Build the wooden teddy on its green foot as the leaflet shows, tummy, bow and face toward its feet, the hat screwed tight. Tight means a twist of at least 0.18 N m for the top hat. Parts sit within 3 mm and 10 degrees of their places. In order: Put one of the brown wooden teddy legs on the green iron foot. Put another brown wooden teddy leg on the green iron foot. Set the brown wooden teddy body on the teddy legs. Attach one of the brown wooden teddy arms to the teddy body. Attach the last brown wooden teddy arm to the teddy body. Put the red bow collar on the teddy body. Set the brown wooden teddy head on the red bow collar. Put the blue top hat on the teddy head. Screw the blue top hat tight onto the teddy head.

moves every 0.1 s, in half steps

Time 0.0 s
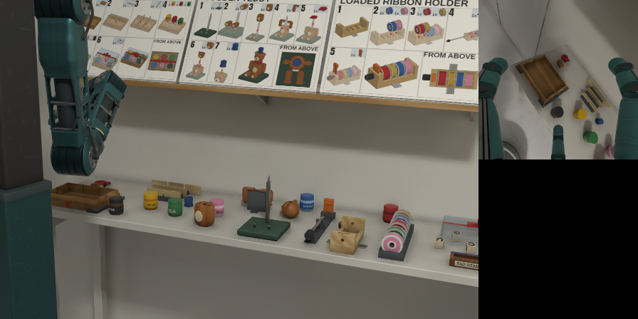C514 R390586699479558579598506521148t500416653i573542653m427542653e410585599

hold
R510506499498506503500t500506500i495497500m505497500
R527516496496514507500t500512500i490494500m510494500
R549532491492528512500i490494500m510494500
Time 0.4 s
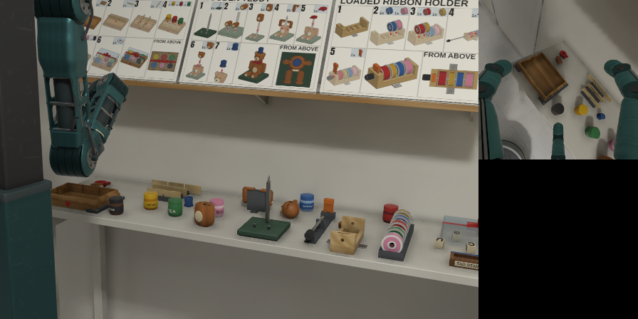C514 R394588698483559579599509514135t500424653i566538653m434538653e410585598

R570546488490540519500t500509500i491495500m509495500
R589558485490550527500t500506500i491495500m509495500
R600564482491558528500t500505500i491495500m509495500
R602564483496560528500t500505500i491495500m509495500
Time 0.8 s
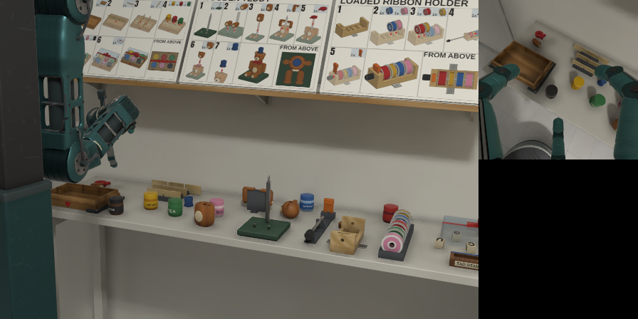C514 R414601695502563577593528475113t500432653i555532653m445532653e407585587

R599562484500558526500t500507500i491495500m509495500
R586554485502550523500t500508500i490495500m509495500
R573546488504542519500t500508500i490494500m510494500
R554534490503534514500t500508500i490494500m510494500
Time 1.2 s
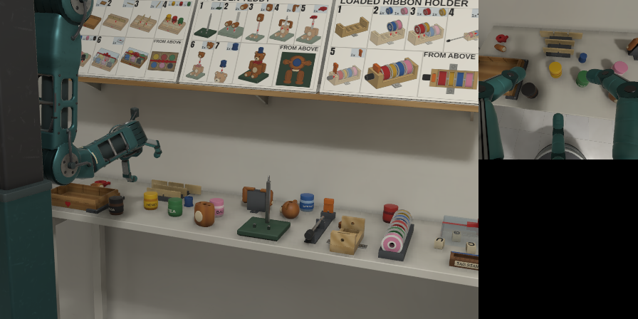C514 R433612692517564575572543446091t500442653i544526653m455526653e403584582

R538524494502524508500t500508500i490494500m510494500
R521512497502514504500t500508500i490494500m510494500
R508504498t500508500i489494500m511494500
Rt500511500i494497500m509495500
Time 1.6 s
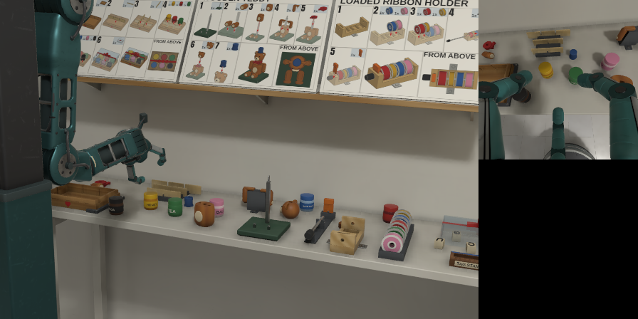C514 R437614691522564574566546441070t500450653i534520653m466520653e402584581

Rt500512500i495497500m505497500
Rt500512500i496498500m503498500
Rt500502499i496498499m504498499
Rt500510497i485491495m515491495
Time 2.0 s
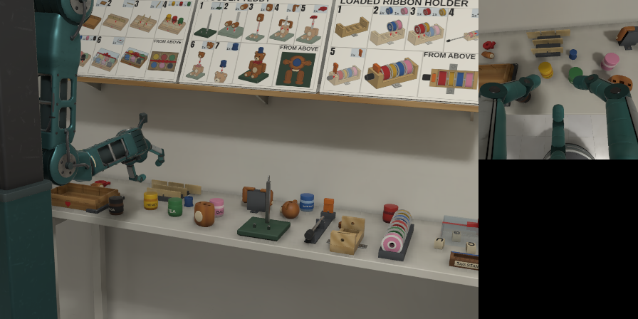C514 R437614691522564574566546441052t500462652i528516652m472516653e402584581

Rt500504500i499500500m501500500
Rt500508499i493496498m507496498 B503500498
Rt500501501i507504502m493504502 B511500491
B521500482
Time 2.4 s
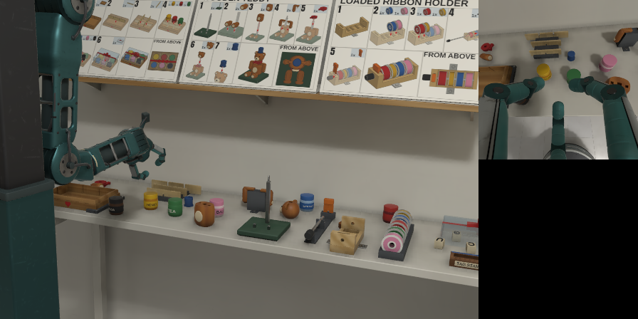C514 R438614691523563574566546440038t500469652i523513651m478513651e403584582

B532499472
B542499464
R507504504 B550498458
B557498453
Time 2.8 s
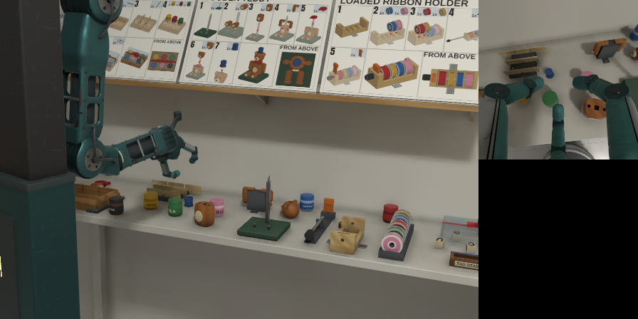C514 R465614702532563571558546433047t500468652i528516652m473516652e414584595

B562497449
B566497446
B567496444
B567496444
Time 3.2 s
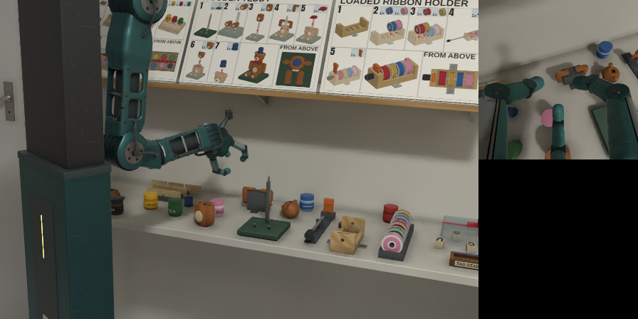C514 R498614711541564565548546425047t500468652i528516652m473516652e435584614

B566497447
B562497451
B557497453
B549498459
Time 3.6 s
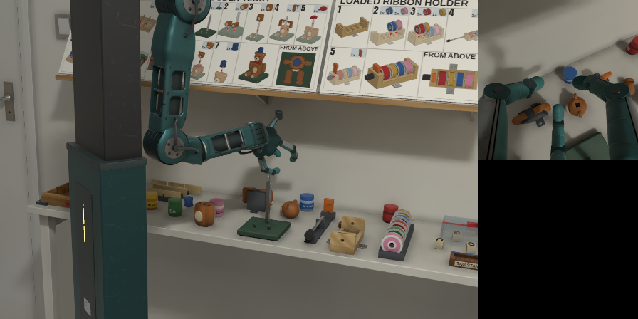C514 R539615715552564557534546418047t500468652i528516652m473516652e457584630

B541498468
B532499474
B522499482
R496498499 B511499492
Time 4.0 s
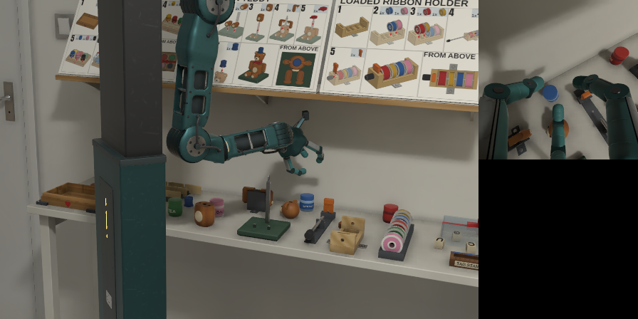C514 R555615715555564554529546416047t500468652i528516652m473516652e470584636

hold
hold
hold
hold
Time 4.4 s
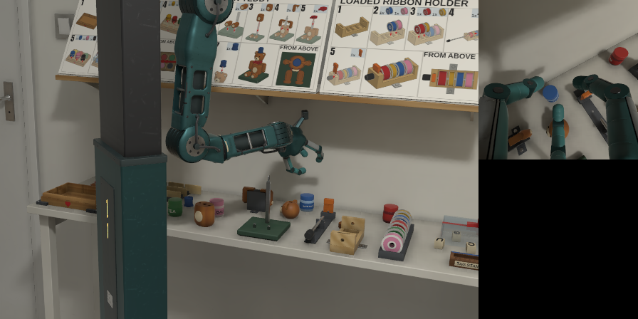C514 R555614715556563554529546416047t500468652i528516652m473516652e471584636

hold
hold
hold
hold
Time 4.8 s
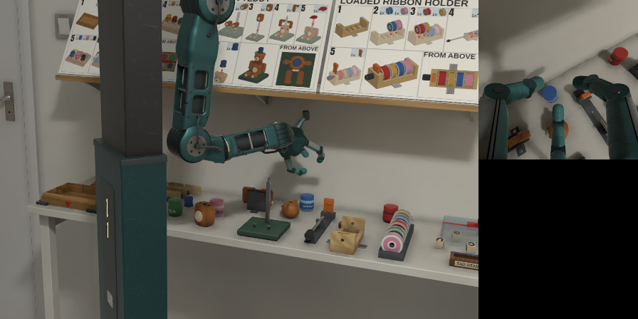C514 R555614715556564553528546416047t500468652i528516652m473516652e471584636

R514502490501506510500
R531508478500516522500
R555516464500526536500
R571522454502534547500
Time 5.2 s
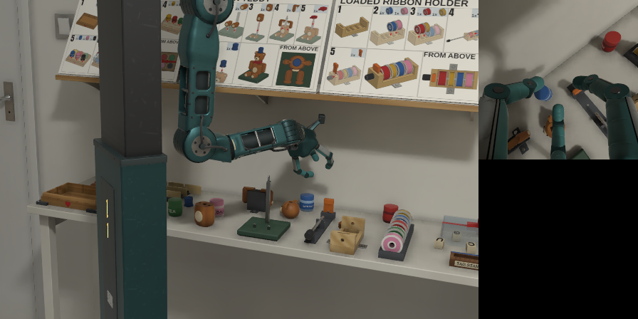C514 R564617709549574547507550414047t500468652i528516652m473516652e475585639

R581524446503540557500
R583526442503546562500
R580530445500548562500
R570534452498546561500
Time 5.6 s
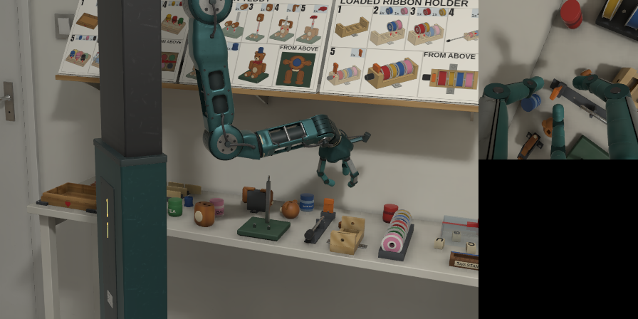C514 R578623698528589536463545419047t500468652i528516652m472516652e492584645

R552534465493542555500
R537534476487538549500
R520530487483528537500
R511524495482520527500
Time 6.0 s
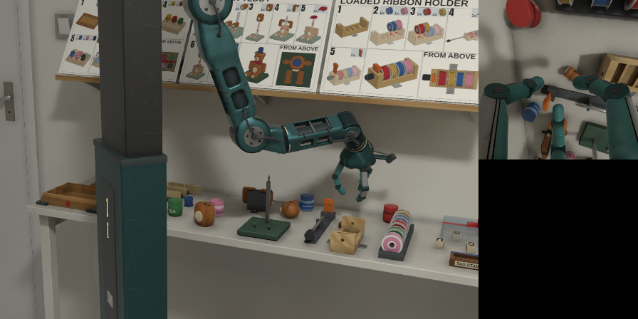C514 R587631692501597523428517432047t500468652i528516652m472516652e509580649

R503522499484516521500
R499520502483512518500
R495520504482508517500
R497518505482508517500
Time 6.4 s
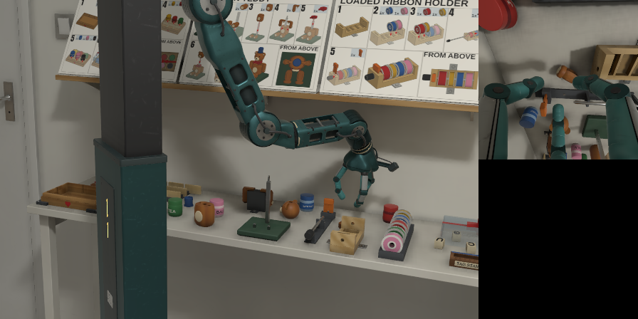C514 R586635691490599512422500437047t500468652i528516652m472516652e516577653

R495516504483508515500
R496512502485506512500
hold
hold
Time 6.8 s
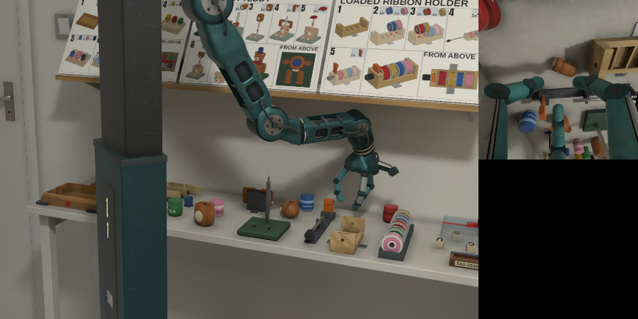C514 R585638692482598503420487441047t500468652i528516652m472516652e520574657

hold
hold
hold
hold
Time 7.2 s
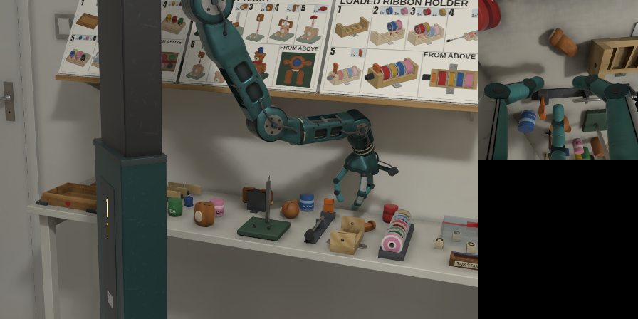C514 R585638692482598503420487441047t500468652i528516652m472516652e520574657

hold
hold
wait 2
R521504502509496494500
R541508503516494487500
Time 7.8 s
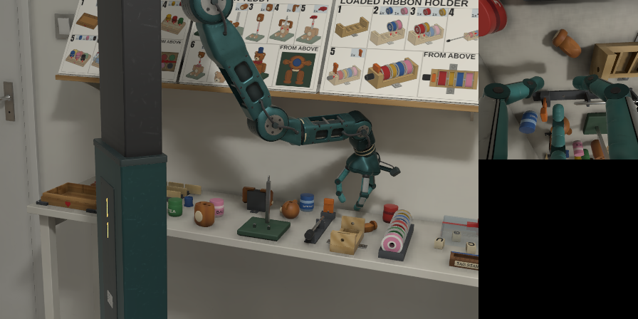C514 R587638692483598505421490440047t500468652i528516652m472516652e521574656

R553506496519504482500
R552502486520516480500
R536490474513524480500
R518482466505526484500
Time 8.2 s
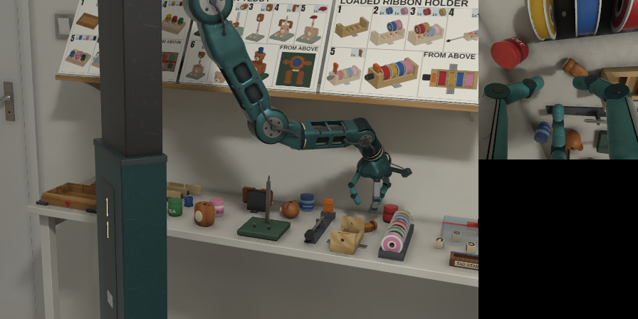C514 R598638689500598519414510449047t500468652i528516652m472516652e520575653

R511490472500518488500
R517504482498510492500
R513508492
hold
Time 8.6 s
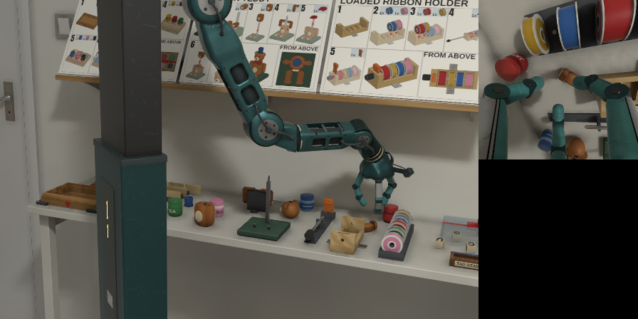C514 R600638685506598518412514455047t500468652i528516652m472516652e518576651

hold
hold
hold
hold
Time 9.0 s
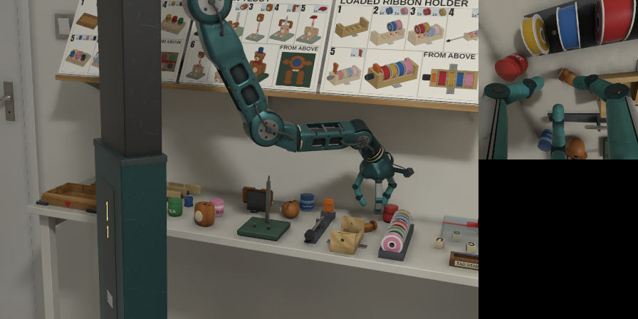C514 R600638685506598518412514455047t500468652i528516652m472516652e518576651

R500504500t500504500i496498500m504498500
R500508500
R500510500t500504500i496498500m504498500
R500510500i496498499m504498499
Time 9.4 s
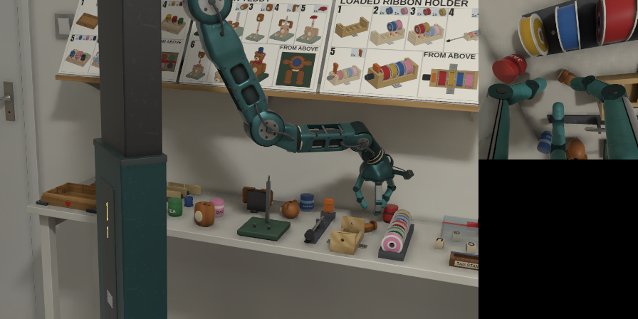C514 R600639685506598518412514455039t500472652i525514652m476514652e518576651

R500510500t500512496i485491494m515491494
R502512501t500502499i497498499m503498499
R502512501t500510497i488493495m512493495
R500512500t500495502i507504503m493504503
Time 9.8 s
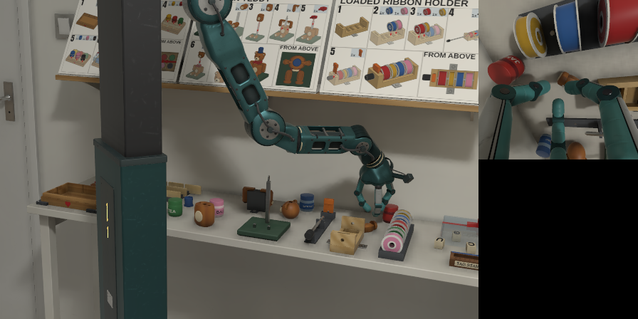C514 R601642685506598518412514455020t500480650i515509649m486508649e518576651

R500510500
R500510500
R500512500t500497501
R500512500
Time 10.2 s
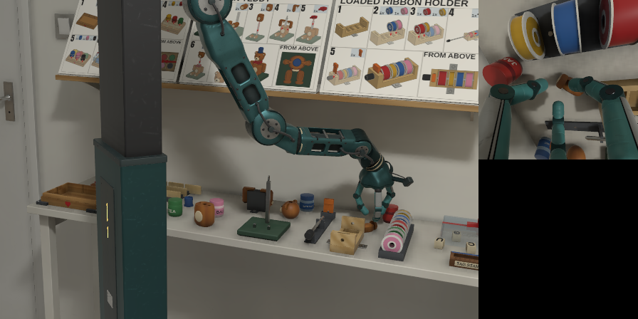C514 R601644685506598518412514455035t500474652i522513652m478513652e519576652

R500510500
R500510500
R500512500
R498512499
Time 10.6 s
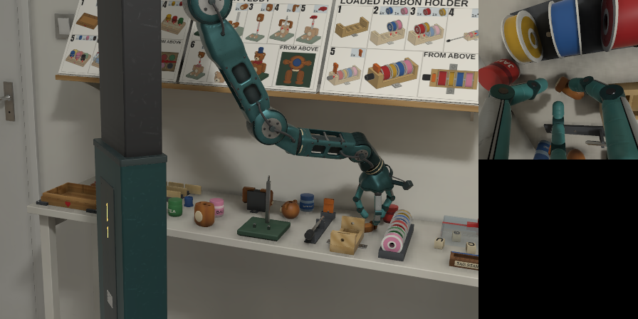C514 R601647685506598518412514455035t500474652i523513652m478513652e520575652

R500512500
R500512500
R500510500
R500510500
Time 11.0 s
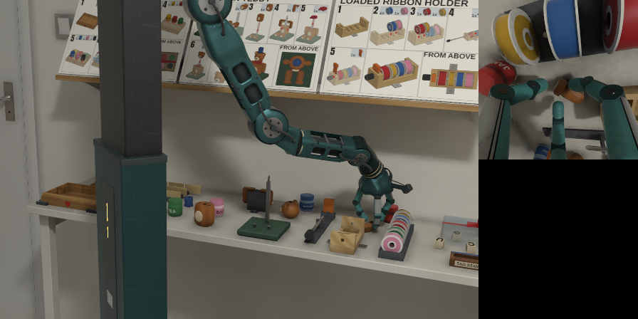C514 R601649685506598518412514455035t500474652i523513652m478513652e520575652

R500510500
R500512500
R500512500
R500510500
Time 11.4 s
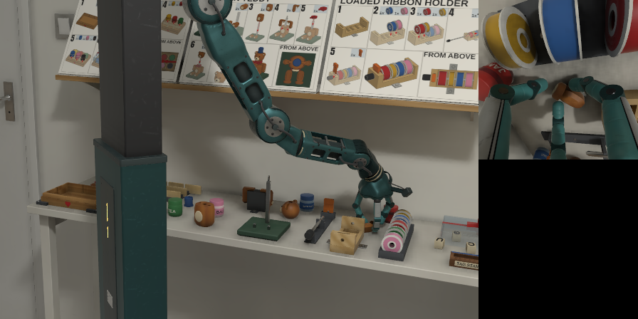C514 R601652685506598518412514455035t500474652i523513652m478513652e521574652

R500506500
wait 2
Rt500501500i499499500m501499500
R500502500t500504500i496498500m504498500
hold
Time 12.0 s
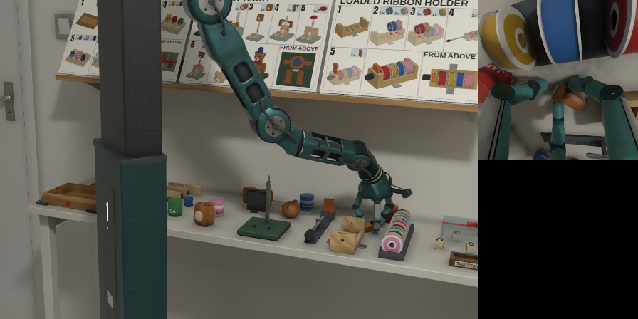C514 R601652685506598518412514455033t500475652i522513652m479512652e522574652

Rt500504500i496498500m504498500
Rt500504500i496498500m504498500
Rt500504500i496498500m504498500
Rt500504500i501500500m499500500
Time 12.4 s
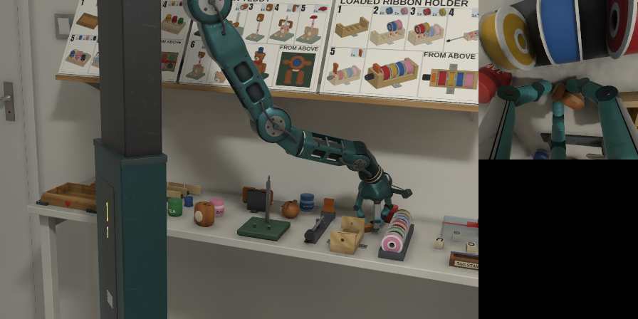C514 R601652685506598518412514455025t500481652i519511653m482510653e522574652

Rt500504501
Rt500504500
Rt500505500
Rt500505500
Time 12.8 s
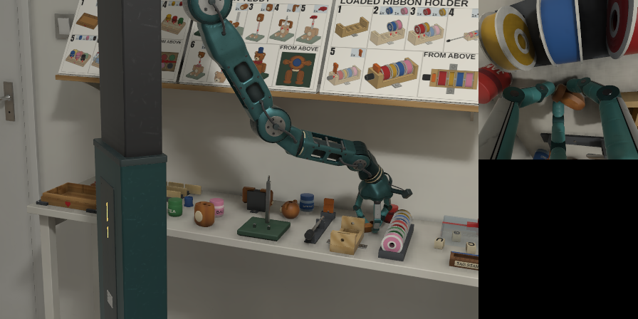C514 R601653685506598518412514455023t500486652i520511653m481511653e522574652

R499496502t500505500
R500482500500498500500t500501500i499499500m501499500
R500466500498496499500t500503498i494497498m506496498
R498446499494490494500t500505496i489494495m511494495
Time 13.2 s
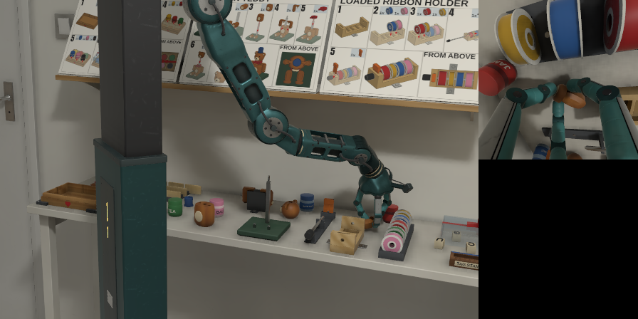C514 R601647685507598517413514453021t500488652i519511653m481511653e520575652

R495430497491482489500
R488422485483468482500i491495496
R485422468474454478500
R478434450466446475500
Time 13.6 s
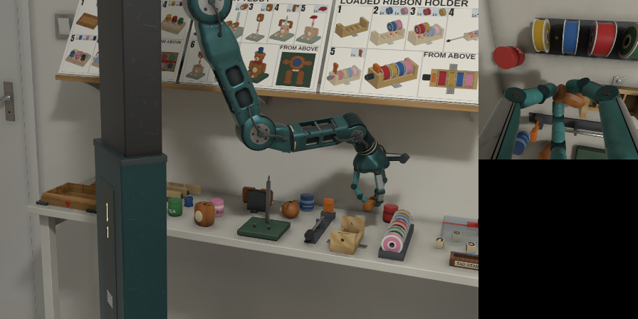C514 R598631680518598505431517429019t500488651i519511652m482510652e513579650

R471448435462442475500
R461464424458440477500
R453478414457438479500
R447492405456438483500
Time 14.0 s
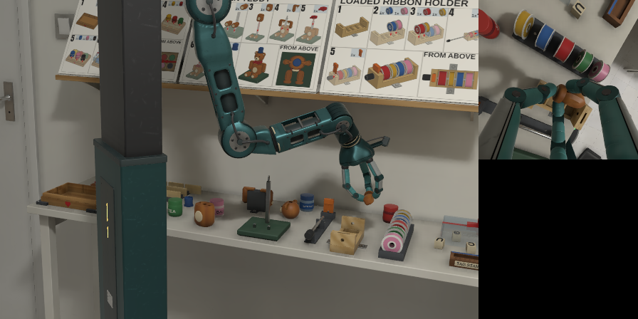C514 R590624663537592488471499404019t500488651i519511652m482510652e501583645

R442500399454438486500
R438508394453438491500
R434514392451440494500
R432518388451442499500
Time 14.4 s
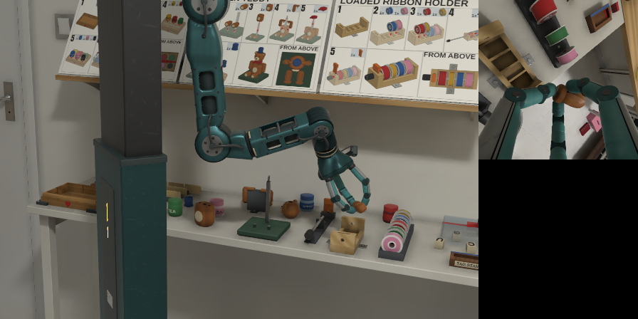C514 R576625640552583478515466407019t500488651i519511652m482510652e487585642

R432520388451446506500
R431522390451450513500
R428526391450452517500
R429526389452454521500
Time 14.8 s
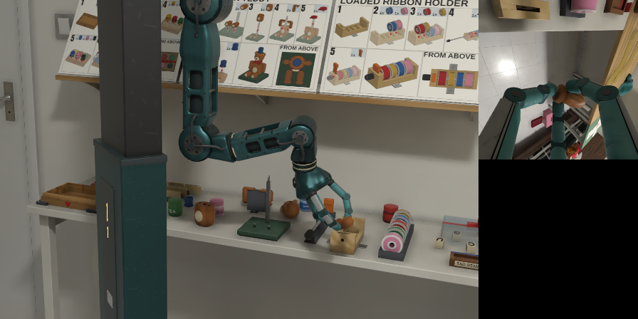C514 R561630616555578470550441437019t500488651i519511652m482510652e478585643

R429524389455456528500
R428524391458458535500
R430522392459458540500
R430520392464460548500
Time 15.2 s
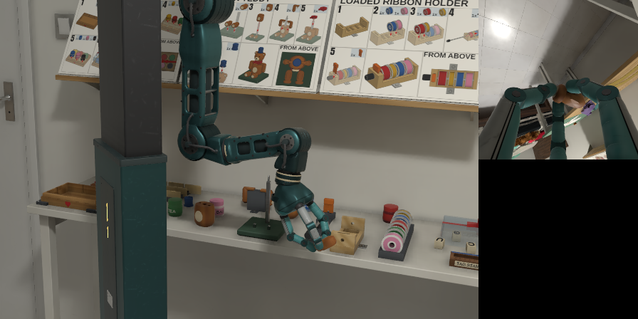C514 R548634595548580464576442471019t500488651i519511652m482510652e477585644

R430518392469462554500
R432514396479468558500
R438512402485472559500
R448508418488478554500
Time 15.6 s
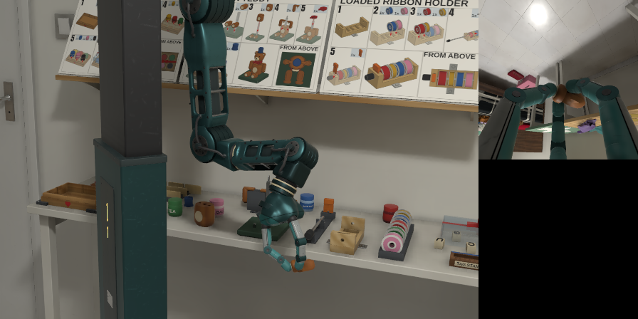C514 R531637571520590460598480504019t500488651i519511652m482510652e485585639

R459504435492482545500
R472502455495488533500
R481502471497492522500
R491502485497496512500
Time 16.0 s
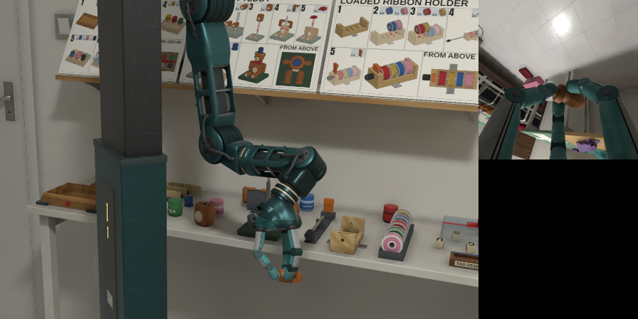C514 R525638563504591459599501513019t500488651i519511652m482510652e491584633

hold
hold
hold
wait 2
B500500494
